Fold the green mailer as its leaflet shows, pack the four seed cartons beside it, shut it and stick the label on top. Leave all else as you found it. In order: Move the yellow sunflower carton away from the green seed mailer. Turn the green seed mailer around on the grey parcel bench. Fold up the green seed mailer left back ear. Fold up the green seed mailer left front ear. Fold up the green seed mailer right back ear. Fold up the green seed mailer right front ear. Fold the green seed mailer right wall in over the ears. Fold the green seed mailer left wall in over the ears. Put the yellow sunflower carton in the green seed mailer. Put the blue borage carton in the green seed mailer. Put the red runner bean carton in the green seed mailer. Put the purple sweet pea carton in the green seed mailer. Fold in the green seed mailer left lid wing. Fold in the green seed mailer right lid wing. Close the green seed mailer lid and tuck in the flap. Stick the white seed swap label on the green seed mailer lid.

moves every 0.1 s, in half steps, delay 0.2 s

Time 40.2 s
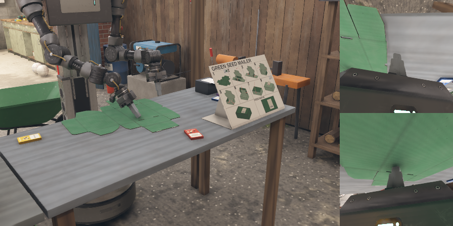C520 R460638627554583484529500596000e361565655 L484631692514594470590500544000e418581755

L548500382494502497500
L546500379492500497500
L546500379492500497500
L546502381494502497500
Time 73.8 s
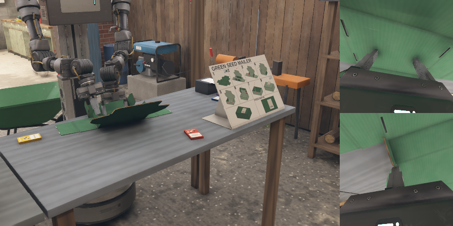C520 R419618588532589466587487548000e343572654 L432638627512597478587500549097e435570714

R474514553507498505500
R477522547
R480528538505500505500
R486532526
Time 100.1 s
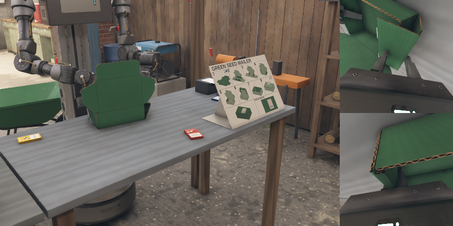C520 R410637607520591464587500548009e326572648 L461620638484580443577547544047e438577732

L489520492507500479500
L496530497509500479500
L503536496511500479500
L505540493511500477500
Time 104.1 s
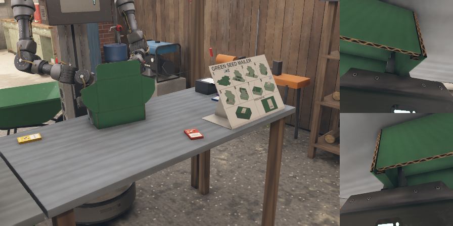C520 R410637607520591464587500549009e326572648 L460637634521590462587500549009e455573730

L502546500
L502534500
L502518500
L502512500
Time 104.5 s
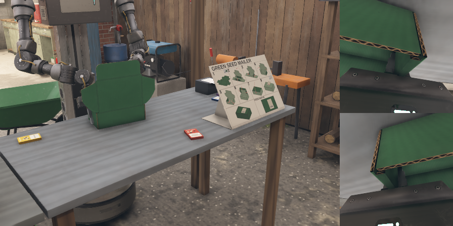C520 R410637607520591464587500549009e326572648 L460637634521590462587500549009e455573730

hold
hold
R505502495496500497506 L504506499
R507498491 L504502499
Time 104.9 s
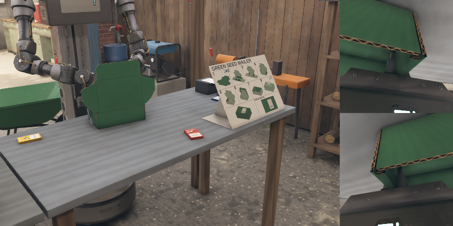C520 R410637607520591464587500549009e326572648 L460637634521590462587500549009e455573731

R512496484496498497500 L507500495498498498500
R518496476496494497500 L510500489498494500500
R526498461498488500500 L512502484498490500500
R534500446498484500500 L516502476498484500500
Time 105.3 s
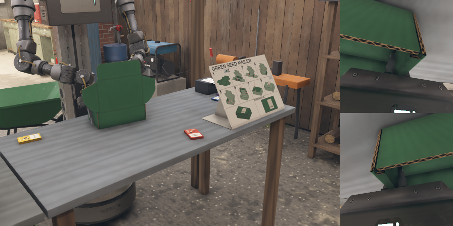C520 R411637606521591463587500550009e326572647 L461637634521590463587500550009e455573731

R539500439498482498500 L516502472500482500500
R541500439500482498500 L518504472500482500500
R535500453498486498500 L515504478500486500500
R525500469498490500516 L510504485498490500516
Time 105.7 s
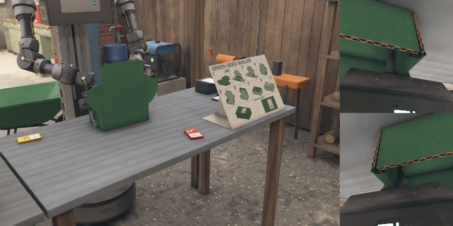C520 R417637597525590466581500559010e333569643 L464636630525590465581500559009e454571725

R512500486
R505500495498500498500
hold
hold
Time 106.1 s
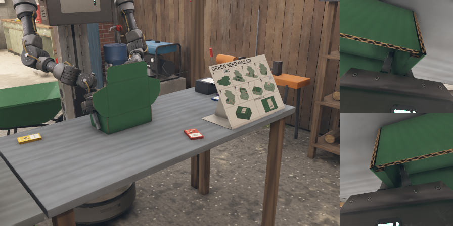C520 R422636590528590467576500565026e340565638 L466636627528590467576501565025e453570721

hold
R498478500 L498476502
R495450503 L495446505
R493414507 L495408509
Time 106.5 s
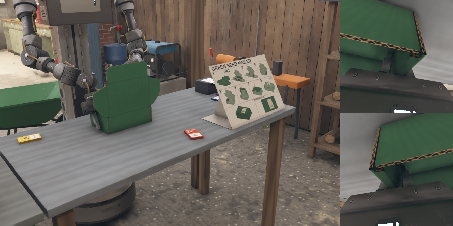C520 R422635590528590467576499565025e339565638 L466635627528590467576500565025e454570721

R484396510500500500540e481510507 L501388518500500498540
R457394502500498498540e477516519 L532390531500500498540
R430408492500498498540 L566412544500498498540
R400446477499496496540 L601448553500496498540
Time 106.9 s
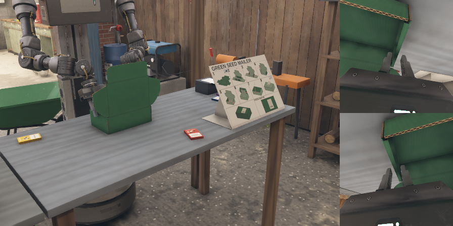C520 R418616591530590467576499565026e334567640 L467615630528590466577500564029e456571726

R385480471499496496540 L615480559501496496537
R373500467499496494540 L625498561
R372506465499496494540 L627502561501498494500
R372512463499494494500 L627502561499496496500e522500529
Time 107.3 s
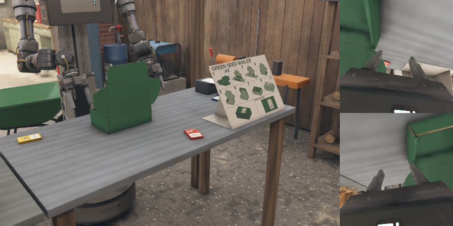C520 R397609587534588467574497567084e325573648 L488609641530589467575499566081e457573734

R377518460499496494500 L625502561499496496500e527496524
R383526457495506495500 L622508562499496496500e525494522
R386536451490518497500 L622512564499496496500
R394542450486524496500 L615518569497496495500
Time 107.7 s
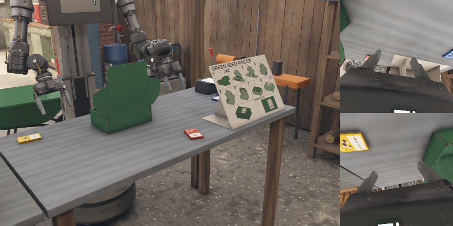C520 R372612579538586466573495568110e308573650 L514610653533588467574498567081e461573739

R402544449484526498500 L615524573497496495500
R421540456484524498500 L612532575496496497500
R444530468488518498500 L610534577494496497500
R468518481 L610536577494494497500
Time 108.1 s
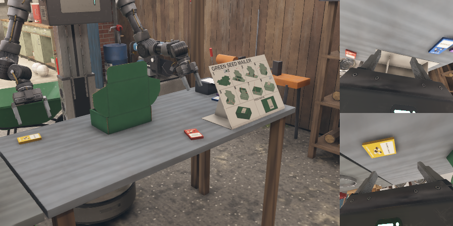C520 R355620570534582454582498557110e296573655 L533614665536587466572497569081e466572743

R489506492 L608534576494494497500
R498502500498502500500 L606534574494496497500
L601532571494496497500
L582526560
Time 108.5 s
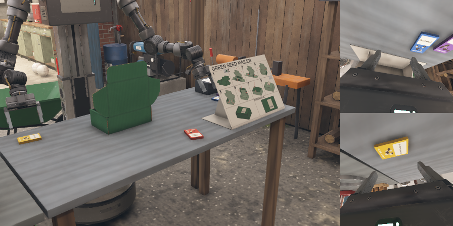C520 R349623567532580449585500552110e291572658 L558622682538585463570499571081e478566749

L562518545498496498500
L535510525
L513504510
L502500502500500500500
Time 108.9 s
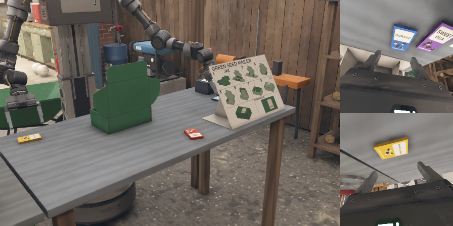C520 R350623567531580449585500552110e291572658 L571626691540584462569500573081e486561750

hold
hold
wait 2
R500500502 L496498499
L496498501
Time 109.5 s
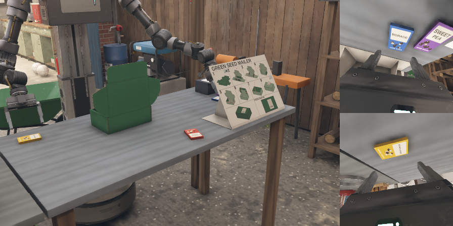C520 R349623567531580449585500552110e291572658 L571626691540584462568500573081e487560750

hold
R502498500
hold
hold
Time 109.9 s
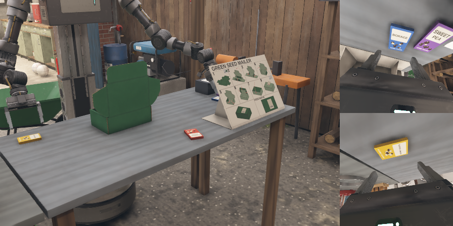C520 R349623567531580449585500552110e291572658 L571626692540584462568500573081e487560751

R500520500506500503500 L500516498504500503500
R500540500511502506500 L498532498505500507500
R500558500513502508500 L499548496507500509500
R502564498511502508500 L501554496507500507500
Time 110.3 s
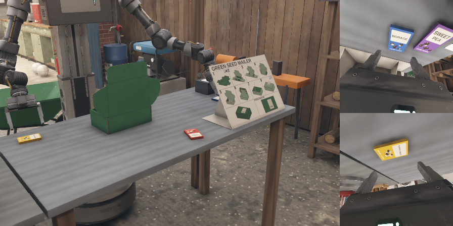C520 R350626567530582451586499552110e293572657 L571629691538585464568500573081e488559749

R500556500507502505500 L500546498
R500538500504500503500 L500530500502500502500
R496518501 L498514502
R498506502
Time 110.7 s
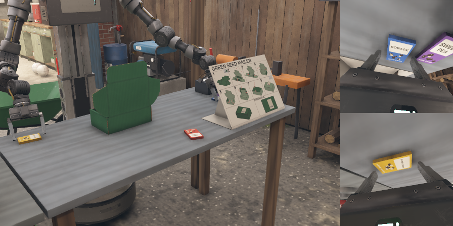C520 R350637567526586456586500551110e297572654 L571638691535587466569500573081e492554742

hold
R500500500500500500474 L500500500500500500469
L500502500
R500502500
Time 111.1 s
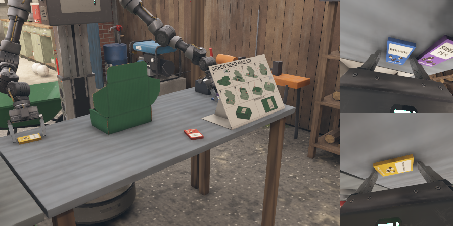C520 R350638567526586456586500551110e297572654 L571638691535587466568501573081e493554742

hold
hold
hold
R500500500502500500494
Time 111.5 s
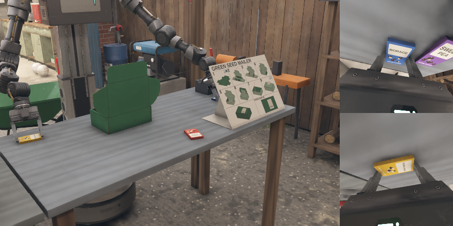C520 R350638567526586456586500551088e297572654 L571638691535587466568501573055e493553742

L500500500500500500495
hold
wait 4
R502476502 L497474493
R509450505498500500500 L490450488500500498500
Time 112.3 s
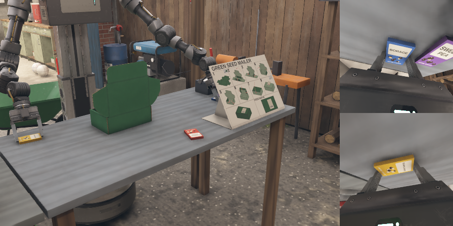C520 R350638567526586456586500551088e297572654 L571638691535587466568501573055e493553742

R531434513493498495500 L464440481495500491500
R551434524489496490500 L439444475490500484500
R572436533484494488500 L416450470487500480500
R589440541480492485500 L398458465483500475500
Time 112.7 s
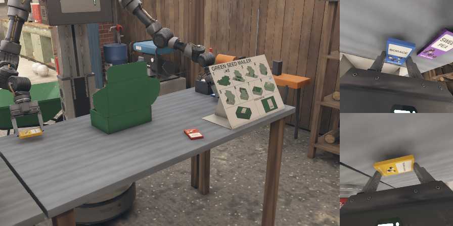C520 R354629569528584454586499552088e297573657 L567630688538586465568499573055e483563750

R602444547478490483500 L385464459482500471500
R610442548476490482500 L377466458480500469500
R610446550474490482500 L379464458480500469500
R610450552474490482500 L377466458480502469500
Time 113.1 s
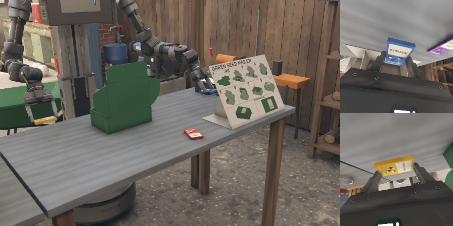C520 R369618576537576447583498556088e298576663 L549622682550576458568496573055e467573759

R611462555482492485500 L377468454484502473500
R615474555493494495500 L380472450489502480500
R617488555502496502500 L385476441497502493500
R619500558507496507500 L388482433505506509500
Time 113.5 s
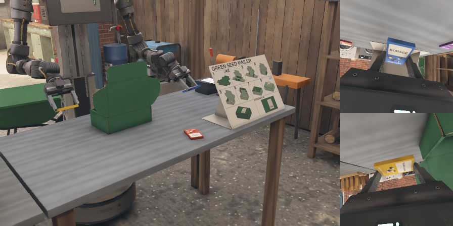C520 R391608586549562439579498561088e305579670 L525615674562559449568492573055e448579766

R619510560511498510500 L391484428511508520500
R619512560512498512500 L392486426513510524500
R615512559512498512500 L394486424513510524500
R611512559512498512500 L398486426513508524500
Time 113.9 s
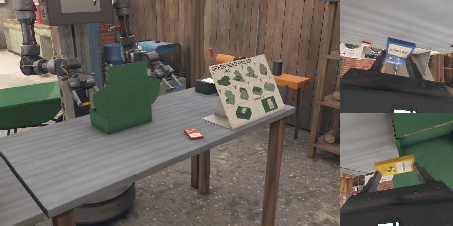C520 R417608598548567443577499563088e329579671 L500611660557563448571494570054e434581754

R598512551511498510500 L411488434513508522500
R579508540507498507500 L427492447512506518500
R549504525505498505500 L454496467506504511500
R522500513 L476498486
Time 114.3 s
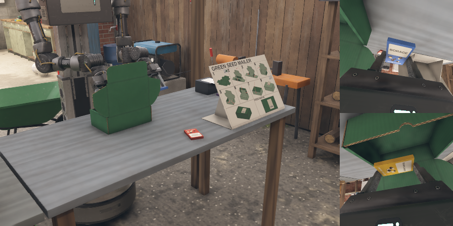C520 R438611609543574449577500564088e348575670 L481608646543575451576499565054e430579739

R505500505 L492498497
hold
hold
R500500500 L502500500
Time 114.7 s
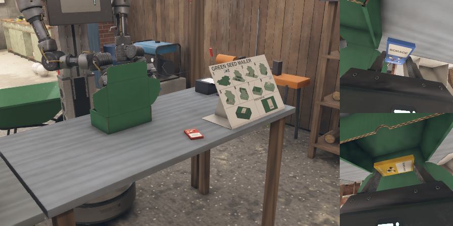C520 R442611611542576450576500565088e351574670 L477608643540578452576501564054e430579737

hold
R498500502
L502498502
hold
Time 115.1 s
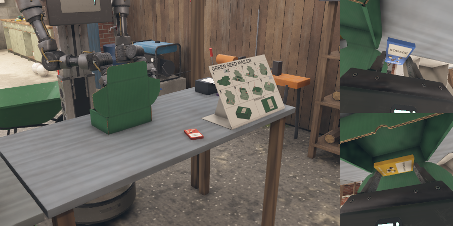C520 R442611611543576450576499565088e351574670 L477608643540578452576501565054e430579737

L502500500
hold
hold
R500520498504500503500e500498486
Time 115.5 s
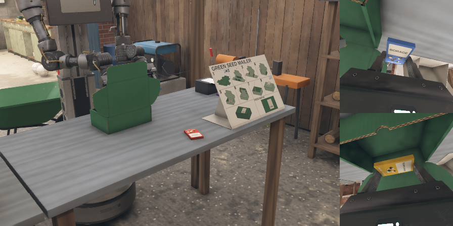C520 R442611611543576450576499565088e350574670 L477608644540578452576501565054e430579737

R503542496507500507500e505496480
R505568493512500512500e517490480
R507582491516500512500e525484479
R507588493516500512500e526482473
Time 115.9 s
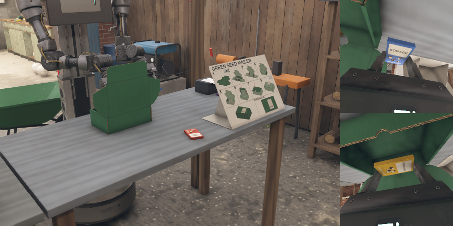C520 R442615611541578452576500564088e351574668 L477608644540578451576501565054e430579737

R505580495513500510500e528482476
R502560498507498505500
R500540500504498503514
R500520502
